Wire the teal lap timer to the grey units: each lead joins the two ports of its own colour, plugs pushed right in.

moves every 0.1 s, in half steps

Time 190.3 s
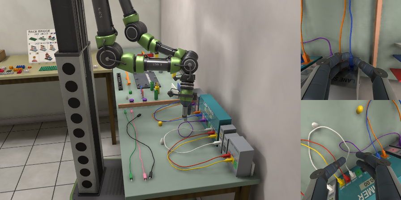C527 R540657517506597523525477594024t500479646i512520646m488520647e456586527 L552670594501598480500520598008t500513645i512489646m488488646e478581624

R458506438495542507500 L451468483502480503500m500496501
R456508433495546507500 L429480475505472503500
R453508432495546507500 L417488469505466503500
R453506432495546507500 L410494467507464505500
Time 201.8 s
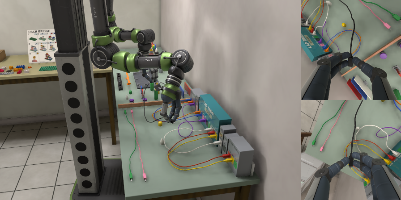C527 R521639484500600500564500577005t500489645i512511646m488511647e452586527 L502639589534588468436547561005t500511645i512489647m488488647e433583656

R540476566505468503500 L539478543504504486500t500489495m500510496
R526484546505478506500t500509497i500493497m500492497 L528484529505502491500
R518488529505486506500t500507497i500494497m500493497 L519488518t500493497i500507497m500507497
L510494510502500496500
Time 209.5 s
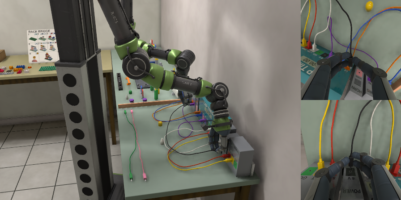C527 R569672475494600504468495595005t500489645i512511647m488511647e487582484 L544659554516596477461528588005t500511645i512489647m488488646e468586595

R517498505501496494500
R515498503
R512498503
R510498502
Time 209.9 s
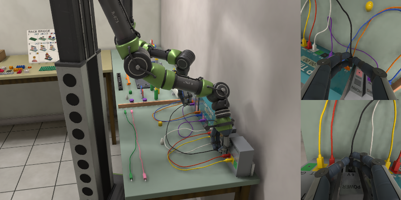C527 R571672475496600504467495594005t500489645i512511647m488511647e488581484 L544659554516596477461528588005t500511645i512489647m488488646e468586595

Rt500508497i500493497
R507498502t500509497i500492497m500491497
Rt500510496i500491496m500490496
Rt500511496
hold
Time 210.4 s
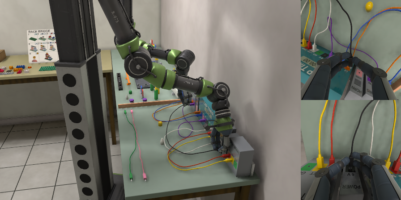C527 R571673475495600504467495594005t500489645i512511647m488511647e489581484 L544659554516596477461528588005t500511645i512489647m488488646e469586595

hold
R503498500
R498498501
R493498501500498500500
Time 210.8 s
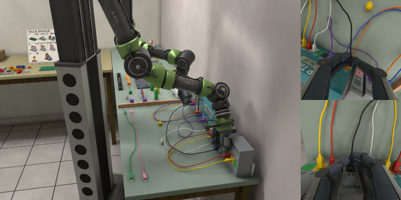C527 R571672475496600504467495594005t500489645i512511646m488511647e489581484 L544659554516596477461528588005t500511645i512489647m488488646e469586595

R489500499500496500500
R493500501501494502500
R500502500500492503500t500507497i500493498m500493497
R507500502
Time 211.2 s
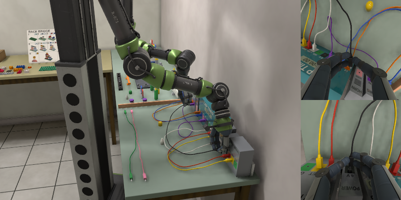C527 R570673475494600504463495593005t500489645i512511647m488511647e488581484 L544659554516596477461528588005t500511645i512489647m488488646e468586595

R511500501
R512498503i500493497m500492497
R512498503t500509496i500492496m500491496
R512498503t500510496i500491496m500490496
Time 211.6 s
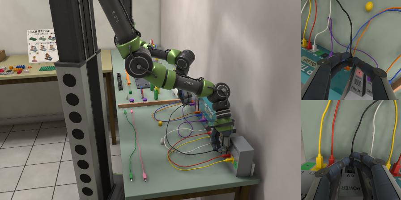C527 R571673475493600503463495593005t500489645i512512647m488511647e490580484 L544659554516596477461528588005t500511645i512489647m488488646e468586595

Ri500490496m500489496
Rt500510496
hold
hold
R507496502
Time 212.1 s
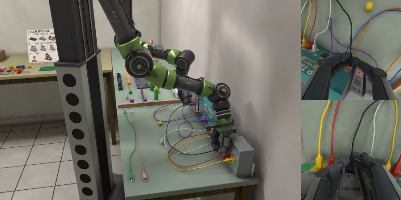C527 R571673475493600503463495593005t500490644i512512647m488511647e490580484 L544659554516596477461528588005t500511645i512489647m488488646e469586595

R504496502
R497496500502502496500
R492496499
R493496498501504494500
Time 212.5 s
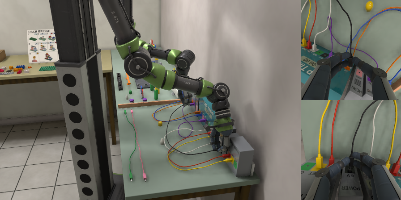C527 R570673475494600504463494593005t500490645i512512647m488511647e488581484 L544659554516596477461528588005t500511645i512489647m488488646e469586595

R499496498501504494500
R503496500t500507497i500493497m500492497
R508496501
R510498502
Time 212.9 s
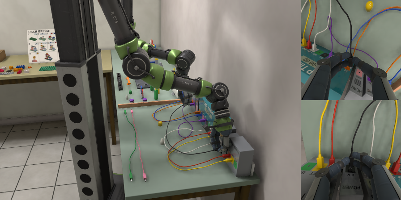C527 R571673475497600504465495593005t500489645i512511646m488511647e487581484 L544659554516596477461528588005t500511645i512489647m488488646e468586595

R511498501t500509496i500492497m500491496
Rt500510496i500491497m500490496
Rm500489496
hold
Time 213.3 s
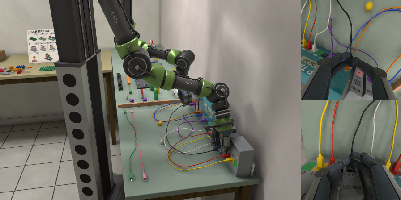C527 R571673475496600504465495593005t500490645i512512647m488511647e488581484 L544659554516596477461528588005t500511645i512489647m488488646e469586595

Rt500510496i500490496
hold
hold
R512496503t500514493i500486494m500485494
R517496505t500515492m500484493
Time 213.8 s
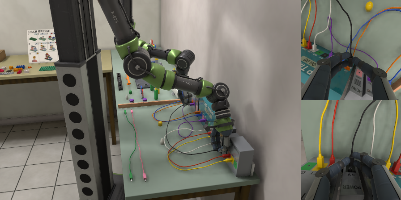C527 R571673475496600504465495593004t500490644i512512647m488511647e488581484 L544659554516596477461528588005t500511645i512489647m488488646e469586595

R522494505i500485494
R528492506t500515493
R531492506
R533492507
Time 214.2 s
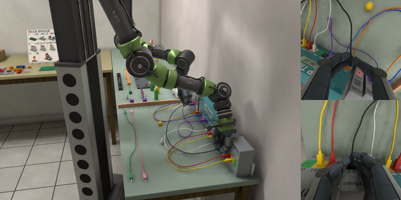C527 R573672475496600504465495594004t500491644i512512647m488511647e491580484 L544659554516596477461528588005t500511645i512489647m488488646e469586595

R531492506
R532490505
hold
R531492506 L503502500501500502500
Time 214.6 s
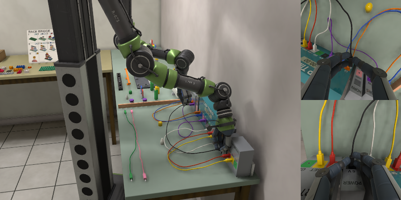C527 R573672475496600504466495594004t500491644i512512647m488512647e492580484 L543659554517596477461528588005t500511645i512489647m488488646e469586595

R527492504
R521492504
R511494504 L504500502
R501494502 L504500502
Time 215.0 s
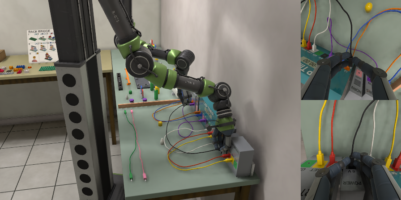C527 R573672475497600504466495594004t500491644i512512647m488511647e491580484 L543659554516596477461527588005t500511645i512489647m488488646e469586595

R497496500
R493496501
hold
hold
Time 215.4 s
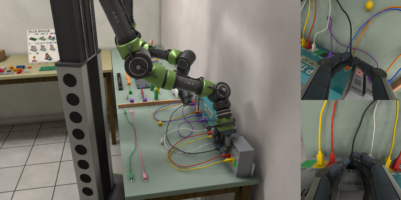C527 R573672475497600504465495594004t500490644i512512647m488511647e489581484 L544659554516596477461527588005t500511645i512489647m488488646e469586595

hold
R496492501i500486494m500485493 L499500493502502499500
R496486501t500510495i500490495m500489495 L504502486504506502500
R496474501t500501499i500498498m500498498 L512504470508510504500
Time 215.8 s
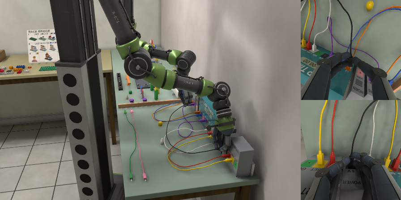C527 R572672475497600504465495594004t500490644i512511646m488511647e488581484 L544659553516596478462527589005t500511645i512489647m488488646e470586595

R493464498500502500500t500494501i500504500m500504499 L521506455512514506500
R483456483504512499500t500493501i500507501m500505500 L527508438515518506500
R469458468508524501500i500506502 L534510424518522506500
R458464454513532500500t500497501i500503501 L539512418518524506500
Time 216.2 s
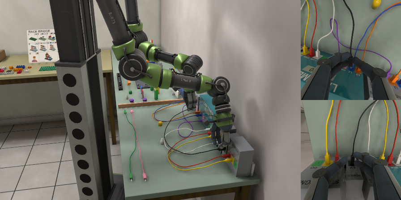C527 R569665472498600507472492596015t500483645i512515647m488515646e484582483 L549661543510598485471517594005t500511645i512489647m488488646e480586588

R452470449513538500500m500501500 L541514413521524507500
R448474447514540502500 L537516422520524509500
R448476447514540502500 L530518432522522511500t500492497
R448474447514540502500 L523524448521518514500
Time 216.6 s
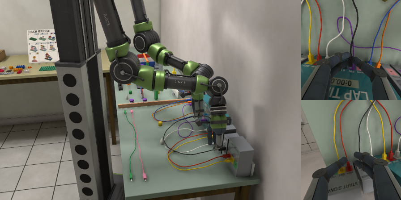C527 R563661465499599515491485599015t500483646i512515647m488515646e477584480 L555664532504600495482506598005t500511645i512489647m488488646e495583574

R450476450513538500500 L517530463521514514500
R455478457513534500500 L510534477519512511500
R461484464510528500500 L504536486513510507500t500491496i500508497m500508497
R472488474507520499500 L501528494508508504500t500490496i500509497m500509497
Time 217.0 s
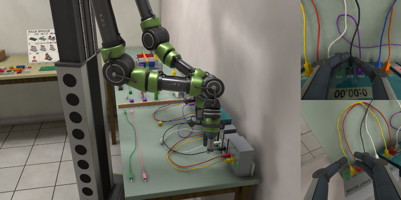C527 R555657456504597522513477597015t500483646i512515647m488516646e472585479 L557670527497600507491493599005t500511645i512490647m488488647e506577561

R479492483503514500500 L500520500t500493497i500507497m500507497
L500510503
hold
R498496501 L498500501500500500500
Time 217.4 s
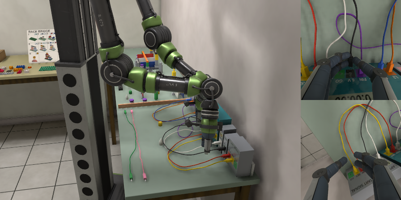C527 R553657455505597523517477596015t500483646i512515647m488516646e470585479 L558672527496600508492492599005t500512645i512490647m488489646e508575558

L498500501
hold
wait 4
L500498503
hold
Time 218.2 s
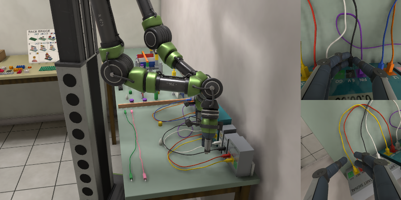C527 R553656455504597523517477596015t500483646i512515647m488516646e470585479 L558672527496600508492492599005t500512645i512490647m488489646e508575558

hold
L502496503498500501500
L508496504496500501500
L515496506
L519498508494500499500
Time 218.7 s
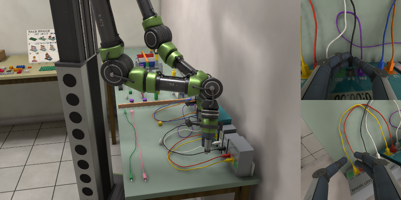C527 R553656455504597523517477596015t500483646i512515647m488516646e470585479 L559672527496600507492493599005t500512645i512490647m488489646e509575559

L521498507
L517498505
L515498503
hold
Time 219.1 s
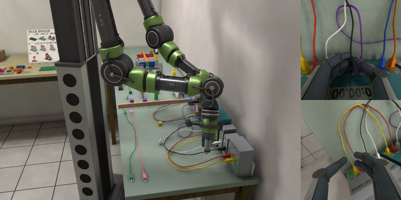C527 R553656455504597523517477596015t500483646i512515647m488516646e470585479 L562672528496600505492495600005t500511645i512490647m488489646e511574559

L508498504t500492497
Lt500491496i500508497m500508497
Lt500489496i500509497m500509497
Li500509496
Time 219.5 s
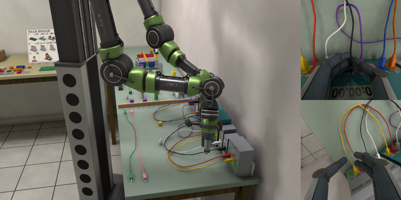C527 R553656455504597523517477596015t500483646i512515647m488516646e470585479 L562672528495600505492495600005t500511644i512489647m488488647e511574558

Lm500510496
hold
L507498502t500486494i500513495m500513495
L510498502t500485493m500514494
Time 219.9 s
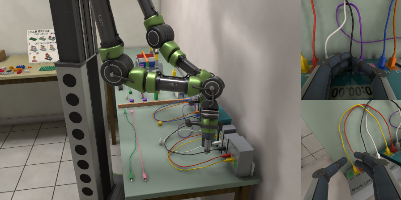C527 R553656455504597523517477596015t500483646i512515647m488516646e470585478 L562672528495600505492495600005t500510645i512489646m488488647e511574558

L512498503i500514494
L519496505
L524494504
L528494506
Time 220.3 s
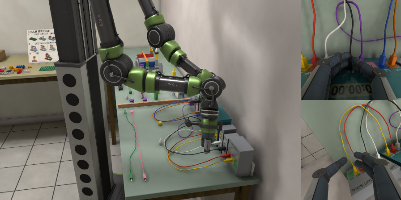C527 R553656455505597523517477596015t500483646i512515647m488516646e470585478 L564672528495600505492495600004t500510644i512489647m488488647e513573557

L528494506
L528494506
L529494505
hold
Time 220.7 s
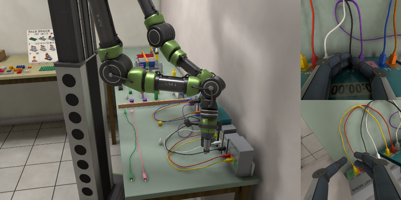C527 R552656454505597523517477596015t500483646i512515647m488516646e470585478 L564672528496600505494494600005t500510644i512488647m488488647e513572557

R504500505501500502500 L524494504
L521494504
L512496503
L504496502
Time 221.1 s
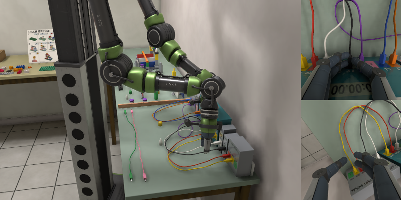C527 R552656455504597524517476596015t500483646i512515647m488516646e471585478 L564672528496600505494495600005t500509644i512488647m488488647e513573557

L497496500
L493498501
L493498501
L493498501
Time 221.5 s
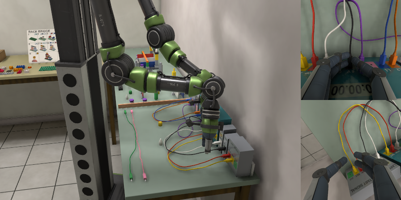C527 R554656455504597524517476596015t500483646i512515647m488516646e471585478 L564672528497600505493495600004t500510644i512489647m488488647e512574558

R496498501
L494498502500498503500
hold
hold
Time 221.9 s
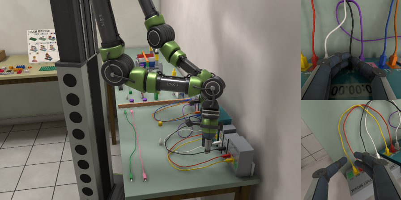C527 R553656455504597524517476596015t500483646i512515647m488516646e470585479 L564672528496600505492495600004t500510644i512489647m488488647e512574558

R496498498499502498500t500496500i500504500m500504500 L493492501
R494496492497506500500t500495500i500505500m500505500 L493484501t500491495i500509496m500510496
R488494484498512501500t500496500 L491470502500498500500t500500499i500501498m500503498
R483492475497518502500 L488456502497494500500t500506501i500496500m500498500
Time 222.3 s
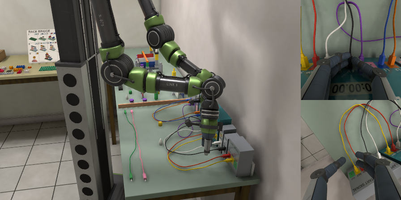C527 R553656454505597523520477595024t500479646i512520647m488520646e470586478 L563671528496600505492495600002t500509644i512492645m488488647e511575559

R478492466497524502500 L477458503493484495500t500508502i500493502m500496500
R476490460495528504500 L467468503486474488500i500494502m500495501
R475490456497530505500 L458480505479468483500
R475488456495532507500 L454486506475466482500
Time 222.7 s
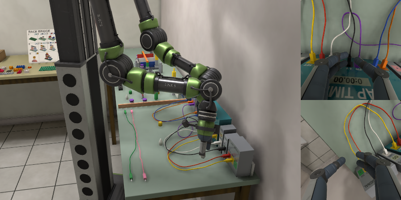C527 R549655447506598520534479592025t500478646i512520647m488520646e470585478 L559665528501600498480502598014t500516645i512485647m488485647e502580567

R474488454494532505500 L451488506473462483500
R474488454494532505500 L448488506475460484500
R474490454494530505500 L445488505476458489500
R474490454495530504500 L444488504478456492500
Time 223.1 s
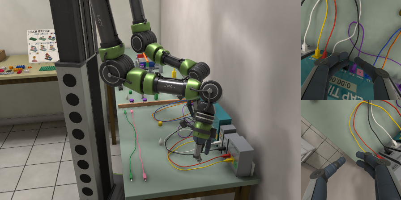C527 R545653439506598516551483584025t500478646i512520647m488520646e470585476 L551663528512598486460518590015t500517646i512485647m488485647e490585578

R474490454495530504500 L441488503479454496500
R474490454494532505500 L440488502482454499500
R474490454495532507500 L438488503483452501500
R474490454495532507500 L438486503485452504500
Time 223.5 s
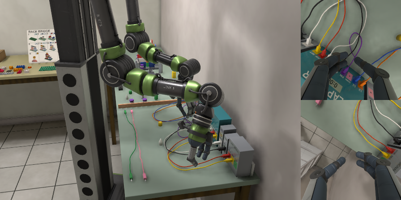C527 R541652431506599512566487574025t500478646i512520647m488520646e471585475 L542661528519596479438528574015t500517646i512485647m488485647e481586586

R474488454497532505500 L438486503486452508500
R474488454494530505500 L438486503489452512500
R474490454494530505500 L440486502491452515500
R475490456494530505500 L440486502494454515500
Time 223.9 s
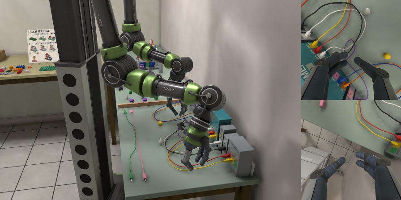C527 R538650424506599509577490563025t500478646i512520647m488520646e473585472 L533659528521595478421529555015t500517646i512485647m488485647e475586592

R475490456495532504500 L441484503495454517500
R475488456495532504500 L440484505498454517500
R475490456494532502500 L439480508499454518500
R473490457492530499500 L441476509502454519500
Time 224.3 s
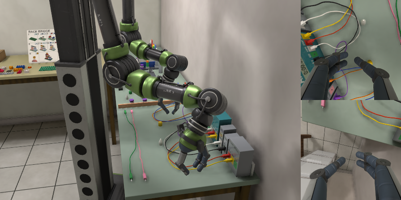C527 R533649416505600505588494547025t500478646i512520647m488520646e475584469 L522656528517597482406521528015t500517646i512485647m488485647e471586596

R475490459489530496500 L440472512503454520500
R475490459488528494500 L440470515506454521500
R474490462487528493500 L441466516508456519500
R476492463487526493500 L445464518512458518500
